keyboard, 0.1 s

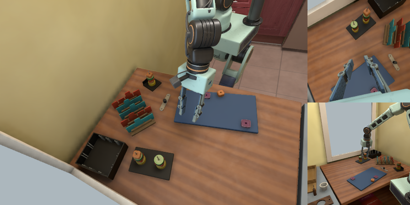R 27 533 329, -17 96 -22, -78 0 63, 42. Base. Camera 689, -15 80 59, 98 19 0

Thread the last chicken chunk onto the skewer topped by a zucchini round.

> d17 w17 e4
